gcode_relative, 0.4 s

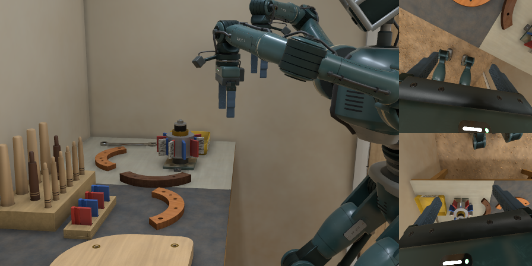R 301 -287 1085, 0 0 -100, 0 100 0, 110. L 456 -34 1014, 0 0 -100, 0 -100 0, 110. Base. Camera 699 1212 1271, -13 -96 -25, -99 13 1

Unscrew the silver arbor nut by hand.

M100 (base) 47.5 8.8 -9.6
